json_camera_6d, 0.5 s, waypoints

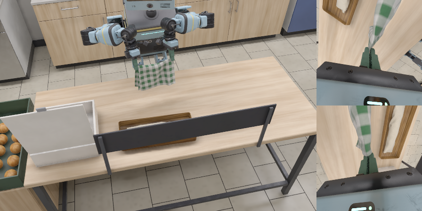R -130 -221 1745, 15 84 52, 42 42 -80, 3. L 83 -283 1796, 13 84 52, -43 -43 80, 3. Base. Camera 1386, -3 -70 -71
{"right": {"position": [-0.130, -0.221, 1.745], "rotation": [0.894, -0.341, 0.292, 0.424, 0.425, -0.800], "gripper": 0.003}, "left": {"position": [0.083, -0.283, 1.796], "rotation": [-0.896, 0.323, -0.305, -0.426, -0.430, 0.796], "gripper": 0.003}, "base": [0.000, 0.000, 0.000]}

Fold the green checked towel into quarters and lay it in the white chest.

{"right": {"position": [-0.142, -0.233, 1.749], "rotation": [0.979, -0.176, 0.104, 0.173, 0.447, -0.878], "gripper": 0.005}, "left": {"position": [0.089, -0.271, 1.776], "rotation": [-0.979, 0.168, -0.113, -0.178, -0.446, 0.877], "gripper": 0.000}, "base": [0.000, 0.000, 0.000]}
